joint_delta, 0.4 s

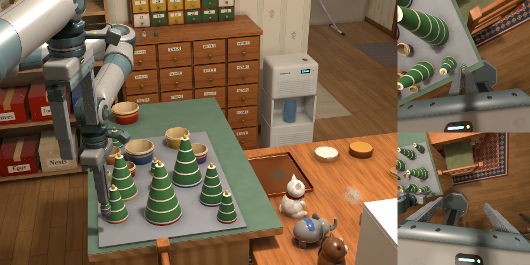R joints 118 31 -87 106 -62 99 -102, 511 -112 479, 0 0 -100, 0 -100 0, 128. L joints 85 44 -105 134 74 -79 93, 425 181 126, 1 -1 -100, 0 -100 1, 8. Torso joints 834. Base. Camera 874 -953 947, -14 87 -47, 99 14 -3

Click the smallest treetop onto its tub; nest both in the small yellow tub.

R499500500499499500500500 L583638539588607458431492 B500500500
